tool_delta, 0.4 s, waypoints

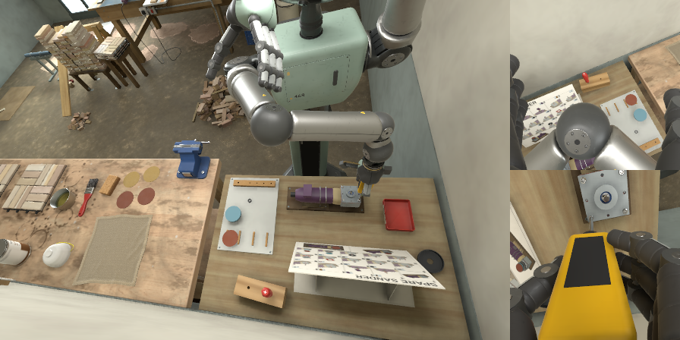R 220 869 394, 2 100 1, 24 -1 97, 35, tips 0 -31 144, 23 20 146, 0 22 146, -23 19 146. L -96 313 387, -35 61 -71, -83 15 53, 126, tips 0 76 145, 23 -74 147, 0 -74 147, -23 -74 147. Base. Camera 1087, -18 85 49, 98 21 0

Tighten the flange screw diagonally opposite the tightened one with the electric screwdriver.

R501500506500500500485t500535485i500484494m500479492r500480491 L500498501 B500500500
